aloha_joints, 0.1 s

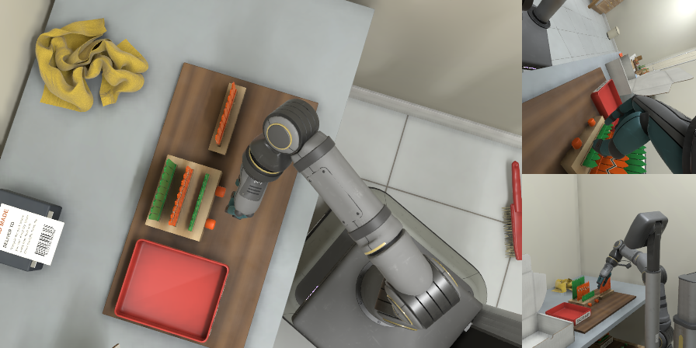R joints -23 3 -33 82 44 100 -125, 412 68 120, 33 15 -93, -41 91 0, 17, tips 13 19 104, 13 60 106, 5 37 62. Torso joints 232. Camera 334 93 1268, 6 -7 -100, -76 -65 0
[-0.398, 0.045, -0.572, 1.426, 0.761, 1.749, -2.178, 0.21, 0.013, 0.019, 0.104, 0.013, 0.060, 0.106, 0.005, 0.037, 0.062, 0.232]

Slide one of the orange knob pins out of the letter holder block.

[-0.394, 0.045, -0.566, 1.421, 0.761, 1.752, -2.173, 0.22, 0.012, 0.018, 0.104, 0.012, 0.060, 0.106, 0.005, 0.037, 0.062, 0.207]
